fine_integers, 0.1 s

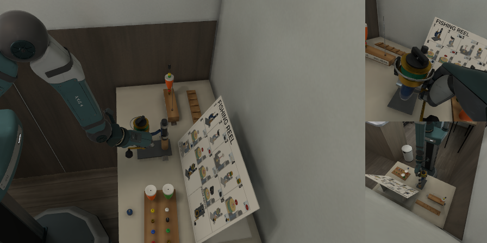R 515 168 103, 4 33 -94, 99 -13 -1, 1, tips 13 34 124, 16 59 126, 5 42 107. Base. Camera 555 -443 973, 11 63 -77, 99 -13 4
51484,16793,10292,-21729,-19044,-3702,87,1287,3433,12355,1629,5879,12571,511,4162,10689,0,0,0

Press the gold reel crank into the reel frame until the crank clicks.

51504,16498,10180,-21752,-19065,-3646,0,2326,7715,9874,2593,1431,9611,516,4023,10612,0,0,0
